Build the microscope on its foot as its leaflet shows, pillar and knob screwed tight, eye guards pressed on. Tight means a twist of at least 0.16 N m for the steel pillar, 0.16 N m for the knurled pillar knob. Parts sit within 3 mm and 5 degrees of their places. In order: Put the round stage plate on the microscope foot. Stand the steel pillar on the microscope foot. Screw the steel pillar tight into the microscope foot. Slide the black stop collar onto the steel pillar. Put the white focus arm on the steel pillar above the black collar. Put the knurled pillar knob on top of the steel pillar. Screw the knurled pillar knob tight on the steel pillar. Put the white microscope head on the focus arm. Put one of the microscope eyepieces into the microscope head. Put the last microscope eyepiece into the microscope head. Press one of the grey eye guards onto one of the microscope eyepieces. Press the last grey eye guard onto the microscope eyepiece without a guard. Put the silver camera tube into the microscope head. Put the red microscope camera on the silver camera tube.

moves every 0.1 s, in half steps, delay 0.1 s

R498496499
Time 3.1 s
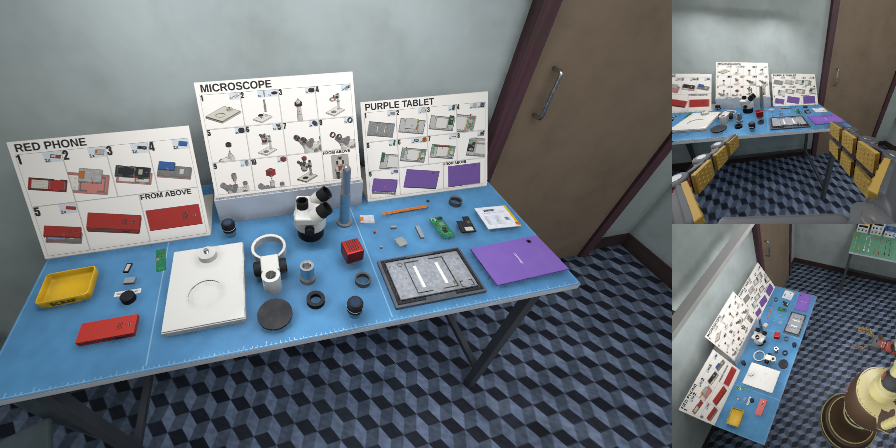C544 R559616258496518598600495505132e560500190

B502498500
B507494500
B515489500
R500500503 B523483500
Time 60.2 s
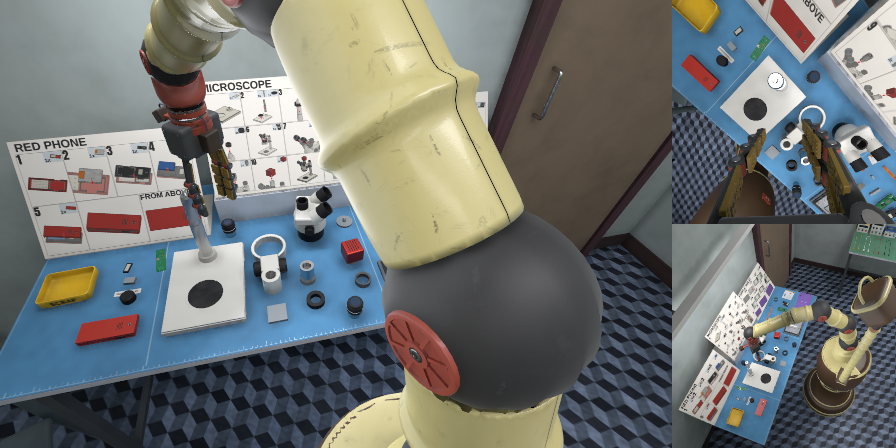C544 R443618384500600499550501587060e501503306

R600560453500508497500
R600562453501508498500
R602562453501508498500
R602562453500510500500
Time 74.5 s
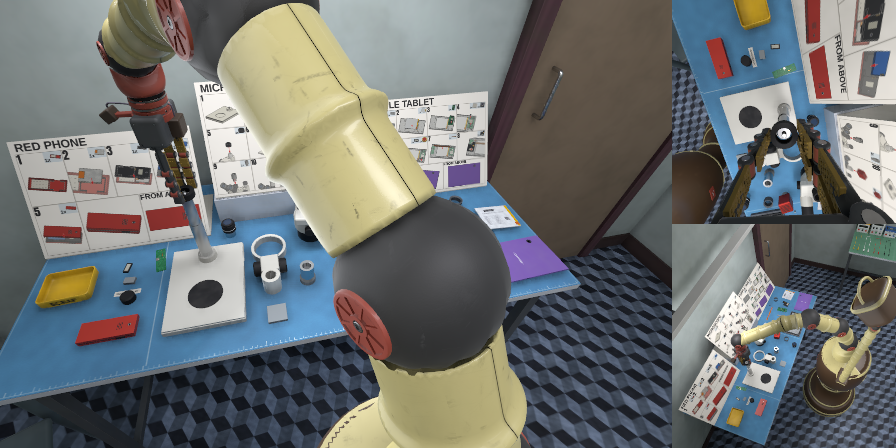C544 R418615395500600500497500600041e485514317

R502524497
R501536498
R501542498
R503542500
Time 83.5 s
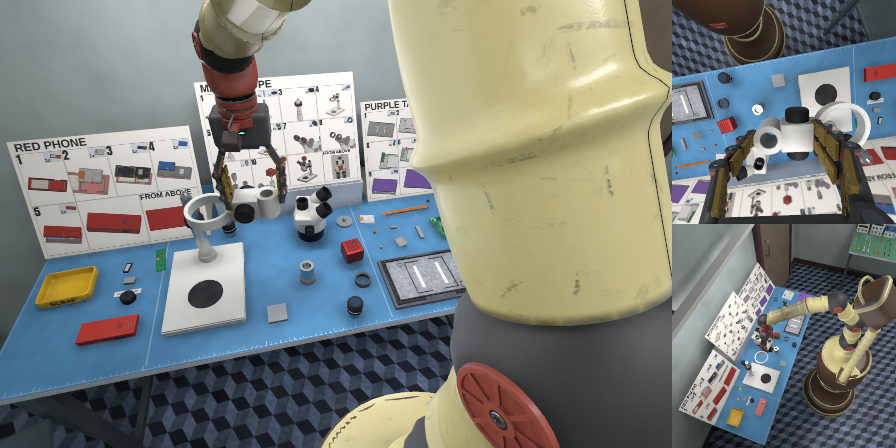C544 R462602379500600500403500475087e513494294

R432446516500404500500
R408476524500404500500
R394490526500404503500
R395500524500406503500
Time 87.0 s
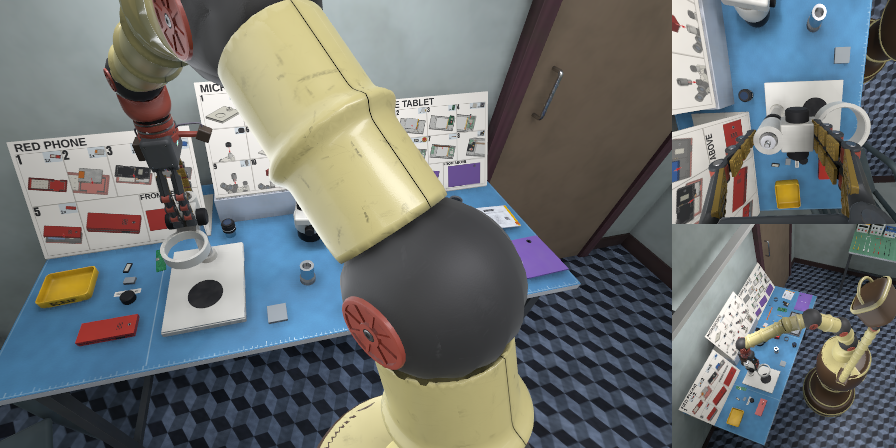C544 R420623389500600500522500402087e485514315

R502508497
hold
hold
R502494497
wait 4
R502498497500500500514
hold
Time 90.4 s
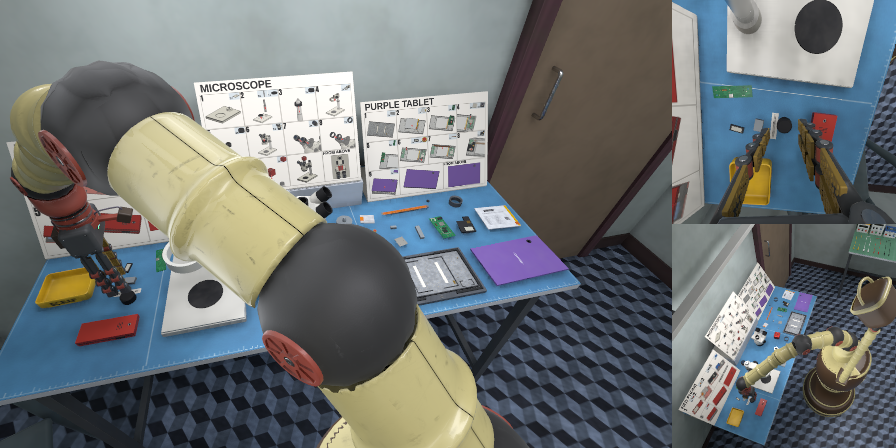C544 R380656365501600499537499407046e457536312

hold
R504496498
hold
hold
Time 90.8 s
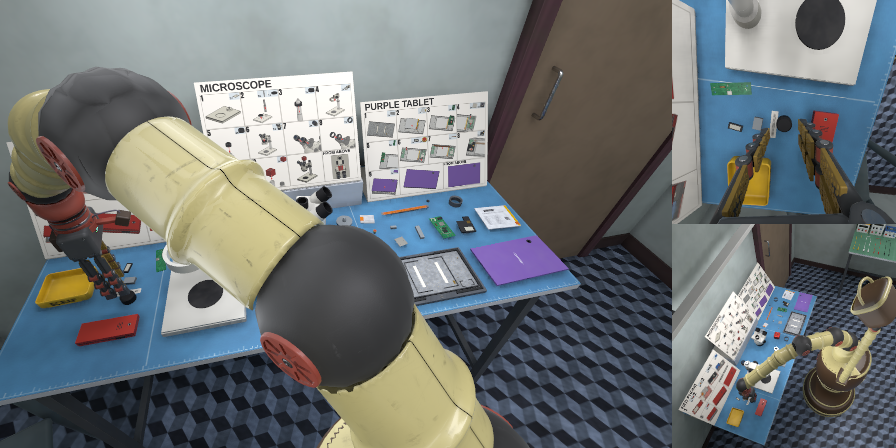C544 R379657365501600500537500407046e456537312

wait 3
R503510500
R503524500499500502500
R503538500
R500540500
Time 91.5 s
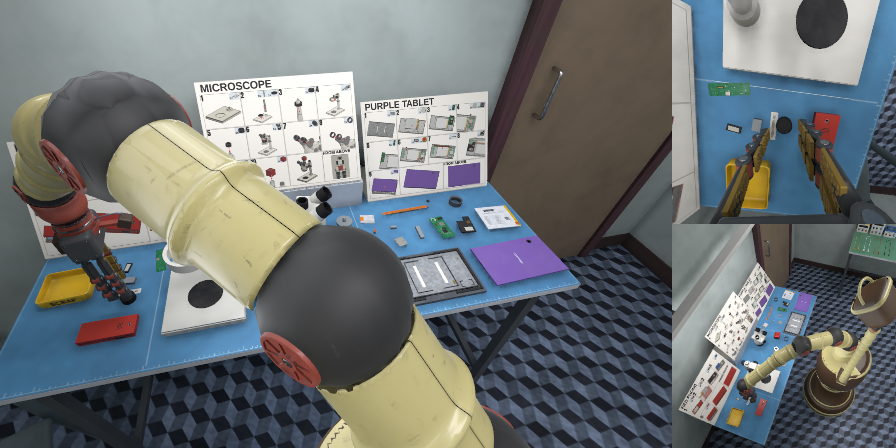C544 R379661365500600499537499407046e455539313

R501534498
R502522497
R502512497
R504510498
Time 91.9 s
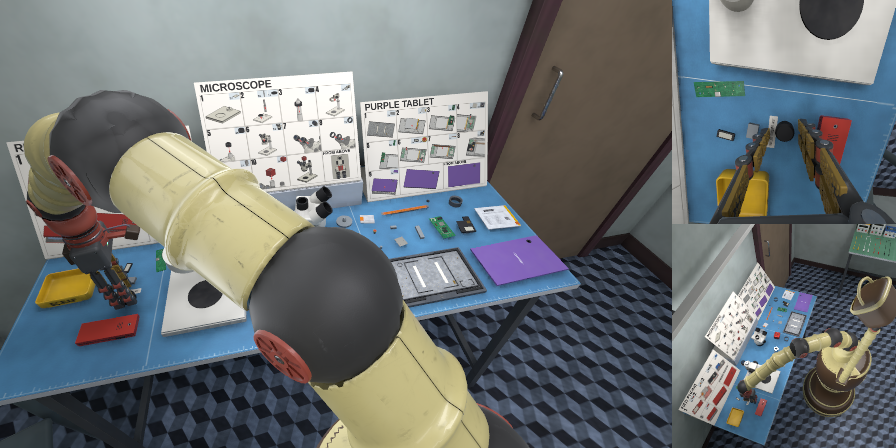C544 R379668365500600499537499407046e454543314

R503506500
hold
R501496498
R502496497500500500476
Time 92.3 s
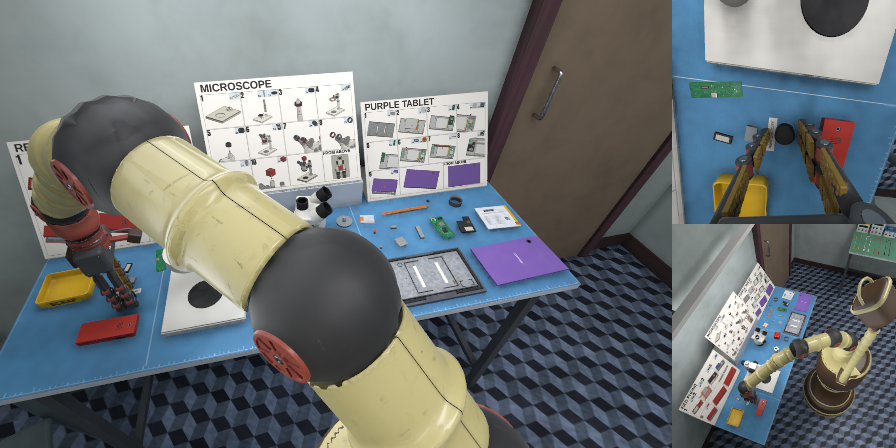C544 R379669365500600499537499407046e454543314

hold
hold
hold
hold
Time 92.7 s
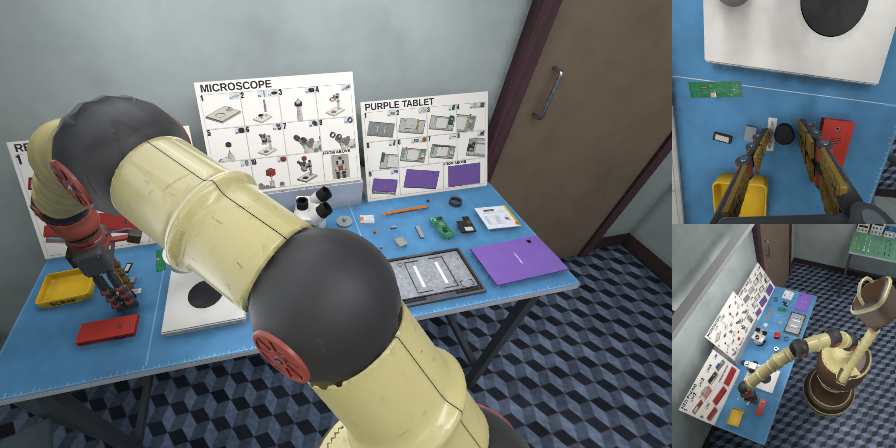C544 R379669365500600499537499407046e454543314

hold
hold
hold
hold
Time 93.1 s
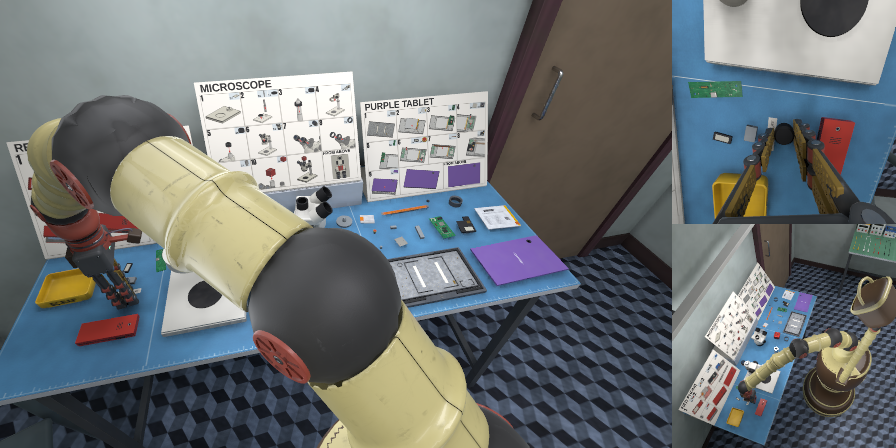C544 R379669365500600499537499407030e454543314

hold
hold
hold
R501484498
R503470500500498500500
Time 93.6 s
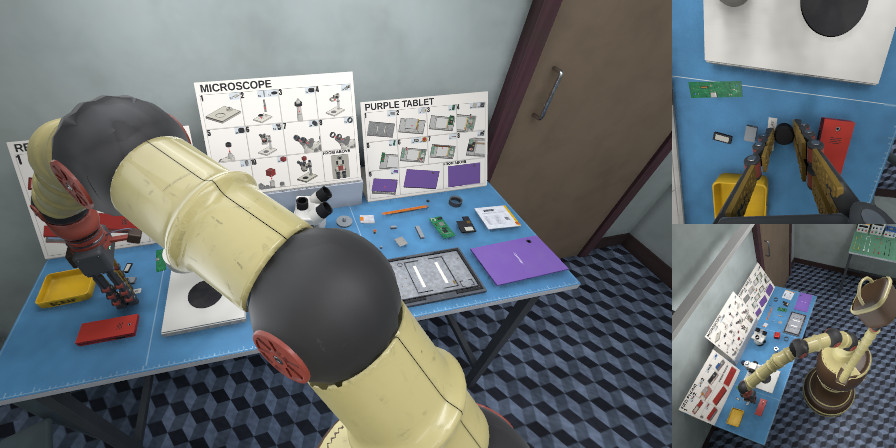C544 R379669365500600499537499407030e454543314

R508444503500488500500
R517422508500476500500
R523396513500462500500
R528384517500452500500
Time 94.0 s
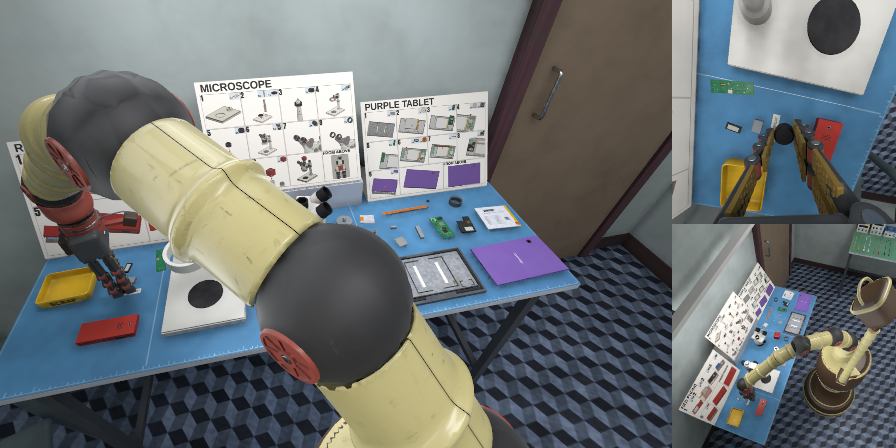C544 R381657366500600499548500412030e457538313

R528378519500446500500
R530378521501446498500
R530380521500446497500
R531382522498444499500
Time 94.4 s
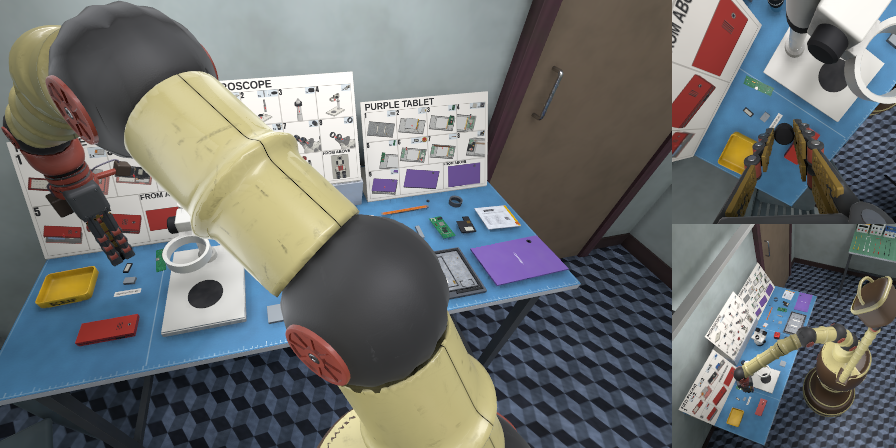C544 R386633370500600500577500436030e465526311

R544390532498442499500
R561404542500440500500
R578428556500440500500
R589452564500442500500
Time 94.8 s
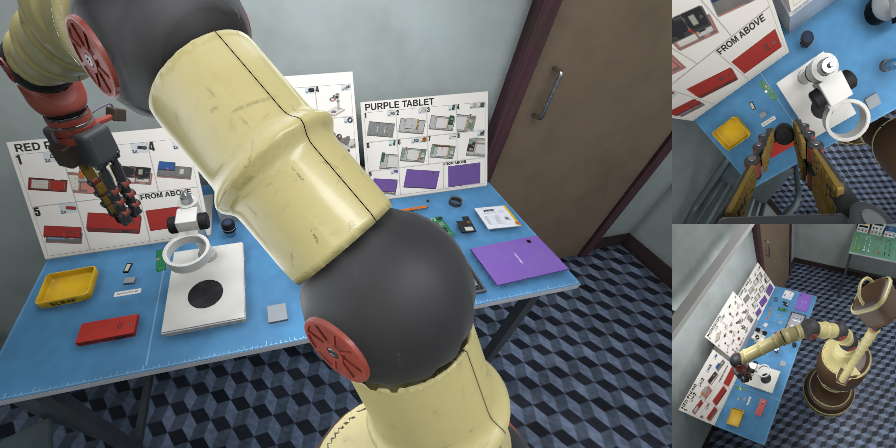C544 R396612378500600499596500474030e473517311

R588468566501448498500
R582474561501454498500
R566480546501462498500
R550486534500472500500
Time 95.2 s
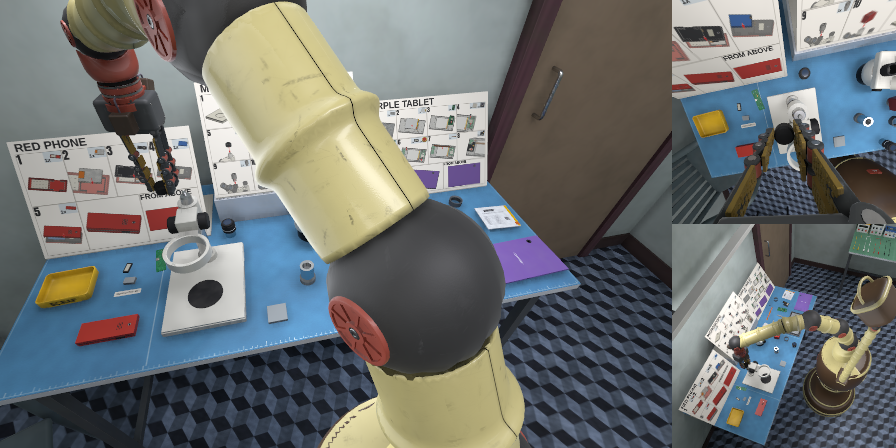C544 R413606391500600499600500510030e482514315

R531498519501484498500
R517506511501492498500
R509514502
R504514498
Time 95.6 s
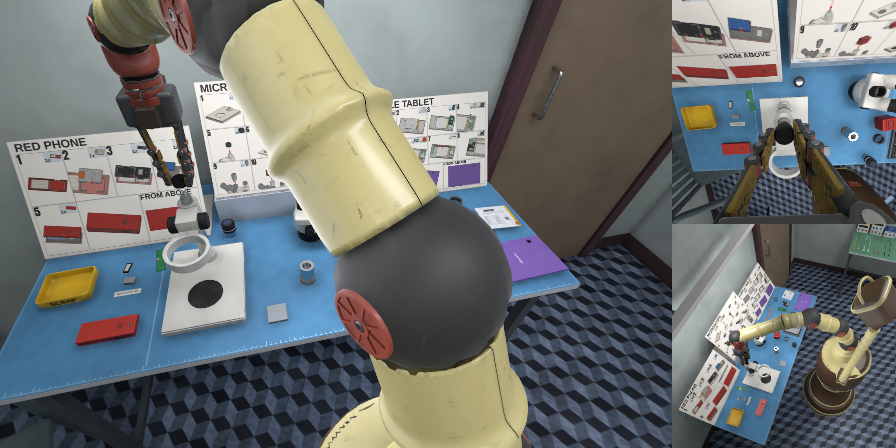C544 R419607395501600499598500521030e485513317

R502508497
hold
hold
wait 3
R502502497
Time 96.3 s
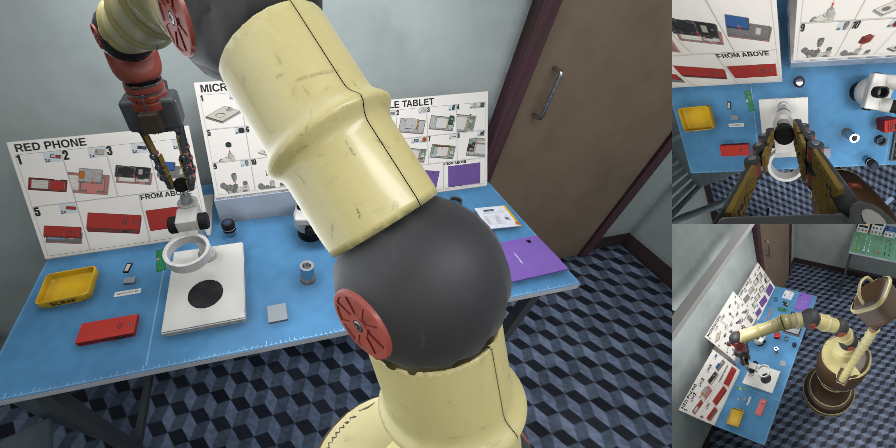C544 R419609395501600499598500520030e485514317

R502508497500498503500
R501512496
R502510497
R502510497
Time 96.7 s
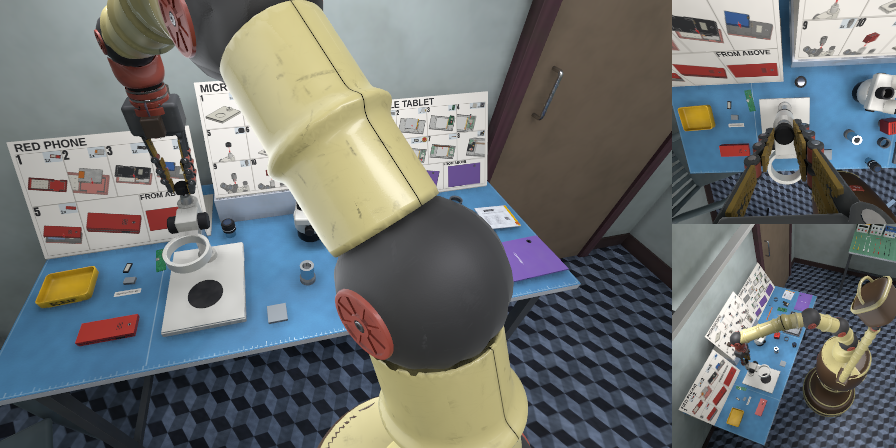C544 R419611395500600499598501521030e485514317

R502508497
R501504498
hold
hold
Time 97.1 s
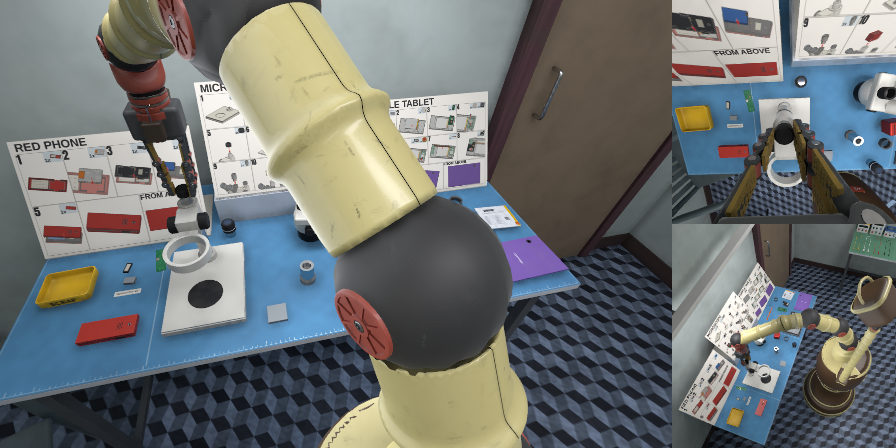C544 R419613395500600499598500521030e485514317

hold
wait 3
R504500498500528500500
R504500498500558500500
R502500497500586500500
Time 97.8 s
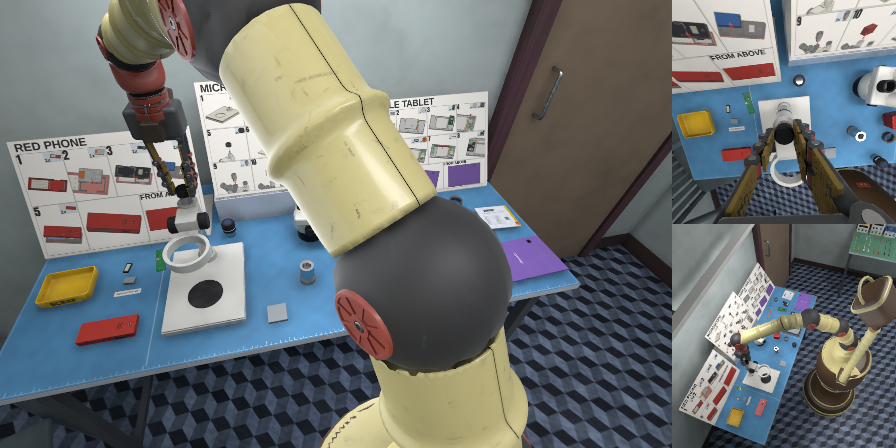C544 R419613395500600499600500502030e485514317

R501500498500604500500
R501500498502614501500
R501500498502616501500
R501500498500616500500
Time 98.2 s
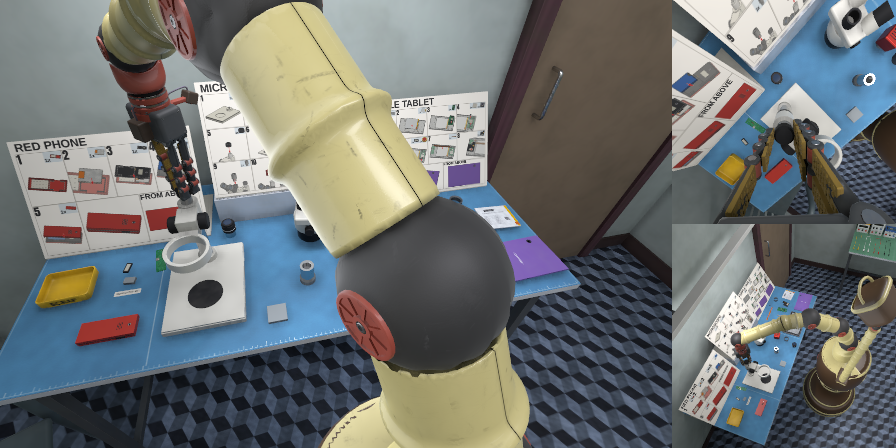C544 R419613395500600500573500432030e485514317

R501500498500616500500
R501500498502616501500
R500500500501616498500
R500500500500616500500
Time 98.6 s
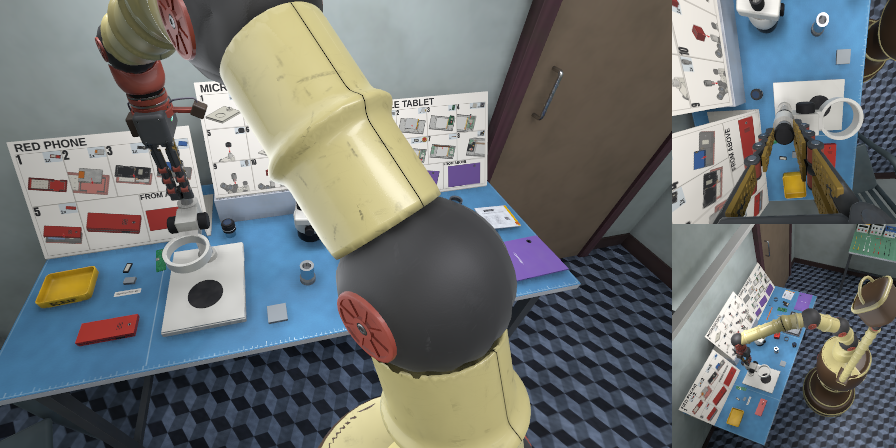C544 R419613395501600500500500400030e484514317

R500500500502614501500
R502500501502614501500
R502500501502616501500
R502500501503616500500
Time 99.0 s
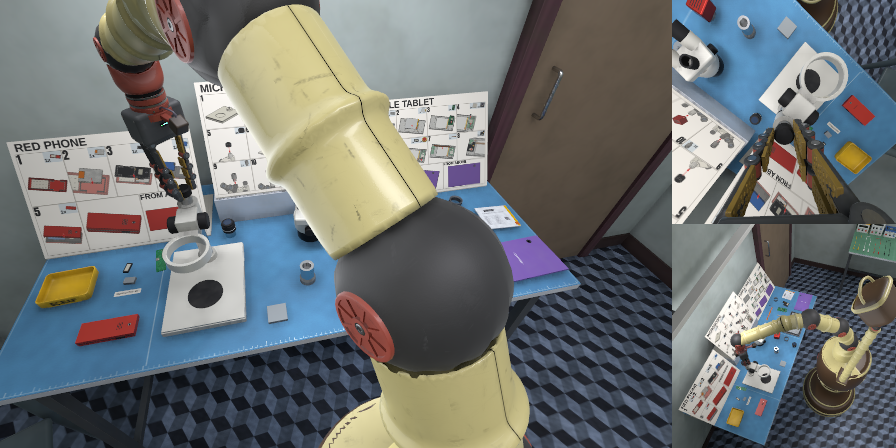C544 R419613395501600500434501424030e484515317

R502500501503616500500
R502500501503616500500
R502500501503616500500
R503500502501616498500
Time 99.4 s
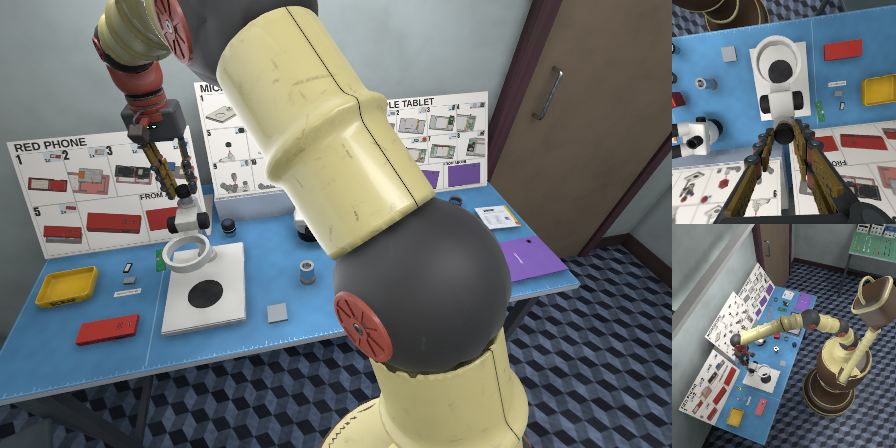C544 R419613395502600500400502497030e484515318

R503500502500616500500
R504500501502616501500
R504500501503616500500
R504500501501616498500
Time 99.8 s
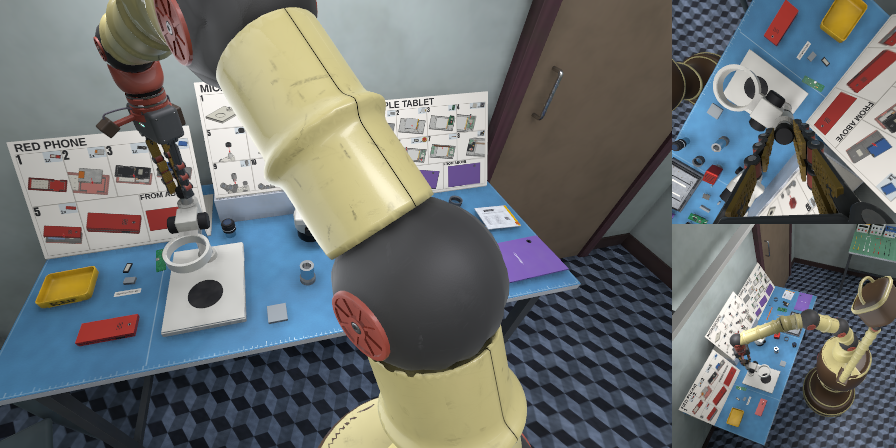C544 R419613395501600499430502571030e484515318

R504500501501616498500
R504500501503616500500
R504500501503612500500
R503500500501598498500
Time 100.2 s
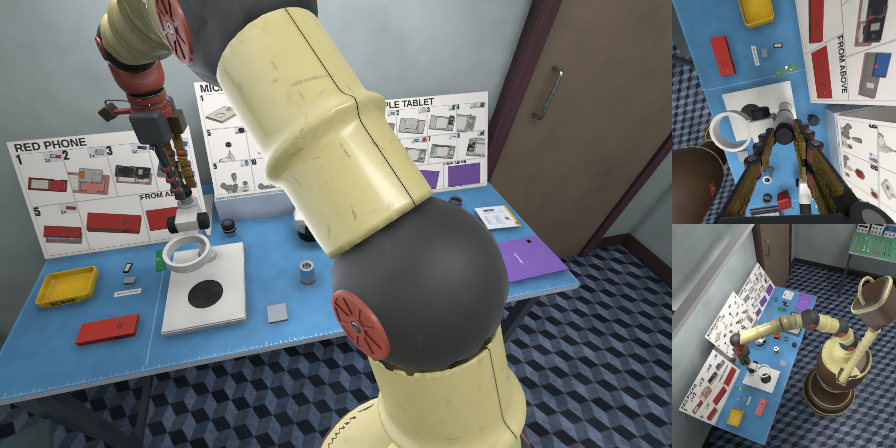C544 R419613395501600498514502599030e484515318

R504500498501576498500
R504500498503544500500
hold
R506500499501504498500
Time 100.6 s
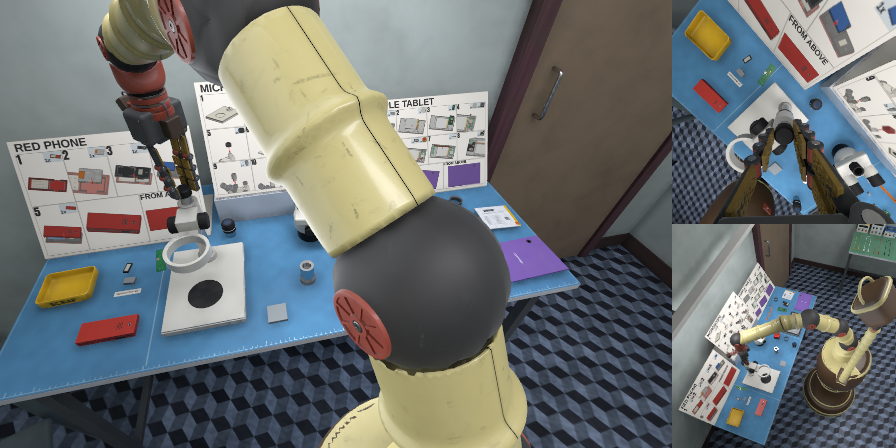C544 R419613395500600498547502588030e485515318

hold
hold
R504500498501500498514
R504500498501500498512
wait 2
